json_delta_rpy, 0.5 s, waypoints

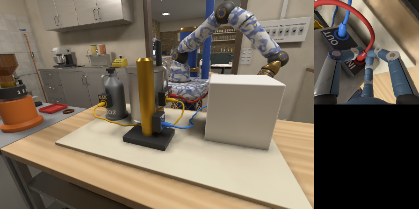R 322 377 866, 45 -46 -77, -6 84 -54, 6, tips 0 -17 145, 7 5 141, -1 8 141. Base. Camera 1049 305 1114, -84 -42 -34, -43 90 -4

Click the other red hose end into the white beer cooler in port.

{"arm": {"position": {"x": -3.6, "y": -0.5, "z": -2.0}, "rotation": {"roll": 0.3, "pitch": 0.4, "yaw": 1.1}, "grip": 0.29, "thumb": {"thumb_x": 0.0, "thumb_y": 38.2, "thumb_z": -29.2}, "index": {"index_x": -35.2, "index_y": -21.0, "index_z": -38.5}, "middle": {"middle_x": 29.8, "middle_y": -25.0, "middle_z": -38.4}}, "base": {"forward": 0.8, "left": 0.2, "turn_left": -0.1}}
